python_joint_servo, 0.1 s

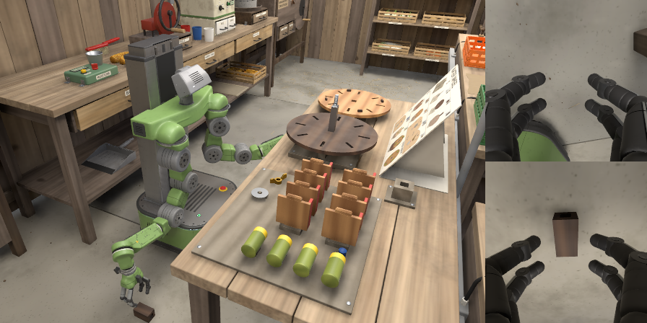R joints 92 -20 53 71 141 130 -46, 103 -565 115, 13 0 -99, 2 100 0, 58, tips 18 -37 146, 18 36 146, -18 37 146, -18 -37 146. L joints 40 -12 78 43 116 158 -127, 400 442 227, -5 -13 -99, 94 -35 0, 50, tips 18 33 147, 18 -33 147, -18 -33 147, -18 33 147. Torso joints 22. Base. Camera 938 -1308 1414, -37 78 -52, 90 43 1
right.servo_j([1.601, -0.353, 0.918, 1.243, 2.457, 2.273, -0.798])
right.gripper.move(0.058)
right.move_thumb(0.018, -0.037, 0.146)
right.move_index(0.018, 0.036, 0.146)
right.move_middle(-0.018, 0.037, 0.146)
right.move_ring(-0.018, -0.037, 0.146)
left.servo_j([0.693, -0.214, 1.369, 0.757, 2.019, 2.754, -2.213])
left.gripper.move(0.050)
left.move_thumb(0.018, 0.033, 0.147)
left.move_index(0.018, -0.033, 0.147)
left.move_middle(-0.018, -0.033, 0.147)
left.move_ring(-0.018, 0.033, 0.147)
torso.move(0.022)
base.move(0.000, 0.000, 0.000)

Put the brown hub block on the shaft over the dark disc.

right.servo_j([1.497, -0.338, 0.901, 1.224, 2.358, 2.248, -0.710])
right.gripper.move(0.059)
right.move_thumb(0.018, -0.036, 0.146)
right.move_index(0.018, 0.035, 0.146)
right.move_middle(-0.018, 0.035, 0.146)
right.move_ring(-0.018, -0.035, 0.146)
